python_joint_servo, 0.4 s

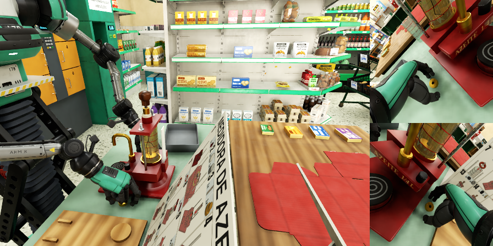R joints 18 36 -60 92 4 -46 55, 416 -118 777, 0 0 -100, 98 19 0, 47, tips 15 15 124, 23 78 125, 6 78 125, -10 39 64, -22 40 58. L joints 35 44 -84 94 4 -44 75, 408 139 775, 0 0 -100, -98 18 0, 48, tips 15 -15 124, 24 -78 125, 7 -79 125, -10 -40 65, -21 -39 58. Torso joints 406. Camera 691 -558 1255, -16 90 -41, 99 17 -1
right.servo_j([0.322, 0.629, -1.050, 1.602, 0.067, -0.800, 0.966])
right.gripper.move(0.047)
right.move_thumb(0.015, 0.015, 0.124)
right.move_index(0.023, 0.078, 0.125)
right.move_middle(0.006, 0.078, 0.125)
right.move_ring(-0.010, 0.039, 0.064)
right.move_little(-0.022, 0.040, 0.058)
left.servo_j([0.615, 0.764, -1.465, 1.632, 0.075, -0.766, 1.302])
left.gripper.move(0.048)
left.move_thumb(0.015, -0.015, 0.124)
left.move_index(0.024, -0.078, 0.125)
left.move_middle(0.007, -0.079, 0.125)
left.move_ring(-0.010, -0.040, 0.065)
left.move_little(-0.021, -0.039, 0.058)
torso.move(0.406)

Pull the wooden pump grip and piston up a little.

right.servo_j([0.334, 0.675, -1.038, 1.705, 0.110, -0.870, 0.951])
right.gripper.move(0.053)
right.move_thumb(0.015, 0.012, 0.124)
right.move_index(0.023, 0.081, 0.125)
right.move_middle(0.007, 0.081, 0.125)
right.move_ring(-0.010, 0.040, 0.065)
right.move_little(-0.022, 0.039, 0.059)
left.servo_j([0.644, 0.820, -1.451, 1.744, 0.129, -0.828, 1.268])
left.move_ring(-0.010, -0.040, 0.066)
left.move_little(-0.021, -0.039, 0.059)
